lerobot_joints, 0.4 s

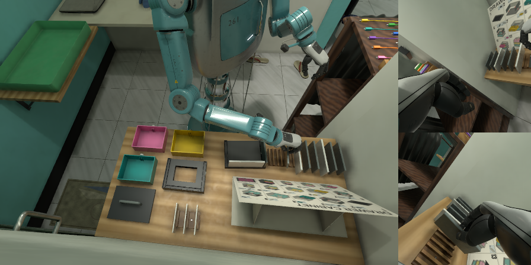R joints 30 21 -37 78 50 -43 -24, 535 -100 100, 15 15 -98, 69 69 21, 2, tips 15 38 124, 21 55 125, 4 54 126. L joints 12 12 -35 132 -19 -106 41, 391 152 227, 8 7 -99, -96 -25 -9, 16, tips 15 -31 124, 21 -62 125, 4 -62 125. Torso joints 419. Base. Camera 601 -555 878, -40 26 -88, 63 77 -6
{"right_j1.pos": 30.4, "right_j2.pos": 20.7, "right_j3.pos": -37.1, "right_j4.pos": 77.8, "right_j5.pos": 49.8, "right_j6.pos": -43.4, "right_j7.pos": -24.4, "right_grip.pos": 2, "right_thumb_x.pos": 15.5, "right_thumb_y.pos": 38.0, "right_thumb_z.pos": 124.2, "right_index_x.pos": 20.6, "right_index_y.pos": 55.1, "right_index_z.pos": 124.9, "right_middle_x.pos": 4.0, "right_middle_y.pos": 54.4, "right_middle_z.pos": 125.6, "left_j1.pos": 12.0, "left_j2.pos": 12.0, "left_j3.pos": -34.7, "left_j4.pos": 132.5, "left_j5.pos": -19.3, "left_j6.pos": -105.7, "left_j7.pos": 41.3, "left_grip.pos": 17, "left_thumb_x.pos": 15.3, "left_thumb_y.pos": -31.0, "left_thumb_z.pos": 124.4, "left_index_x.pos": 21.1, "left_index_y.pos": -62.2, "left_index_z.pos": 125.4, "left_middle_x.pos": 4.2, "left_middle_y.pos": -62.4, "left_middle_z.pos": 125.4, "t1.pos": 419.4, "forward.pos": 0.0, "left.pos": 0.0, "turn_left.pos": 0.0}

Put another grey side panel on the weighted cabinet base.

{"right_j1.pos": 25.8, "right_j2.pos": 32.0, "right_j3.pos": -33.4, "right_j4.pos": 97.0, "right_j5.pos": 50.6, "right_j6.pos": -54.4, "right_j7.pos": -15.9, "right_grip.pos": 0, "right_thumb_x.pos": 17.0, "right_thumb_y.pos": 53.3, "right_thumb_z.pos": 118.5, "right_index_x.pos": 20.1, "right_index_y.pos": 45.9, "right_index_z.pos": 121.3, "right_middle_x.pos": 4.8, "right_middle_y.pos": 48.3, "right_middle_z.pos": 123.1, "left_j1.pos": 12.0, "left_j2.pos": 12.0, "left_j3.pos": -34.7, "left_j4.pos": 132.5, "left_j5.pos": -19.4, "left_j6.pos": -105.7, "left_j7.pos": 41.3, "left_grip.pos": 17, "left_thumb_x.pos": 15.4, "left_thumb_y.pos": -30.8, "left_thumb_z.pos": 124.4, "left_index_x.pos": 21.0, "left_index_y.pos": -62.2, "left_index_z.pos": 124.7, "left_middle_x.pos": 4.3, "left_middle_y.pos": -62.6, "left_middle_z.pos": 125.5, "t1.pos": 419.4, "forward.pos": 0.1, "left.pos": 0.1, "turn_left.pos": 0.0}
